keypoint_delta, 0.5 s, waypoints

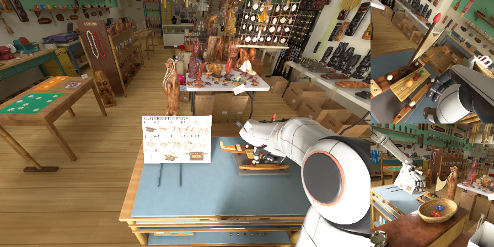R 401 634 497, 5 100 3, 96 -5 27, 22, tips 21 44 177, 33 88 178, 9 88 178, -14 57 94, -30 56 84. Base. Camera 804, 0 62 78, 100 0 0

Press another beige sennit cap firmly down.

R615513528490499496491503491t500500500i500500500m500500500r500500500l501500500 B500500500
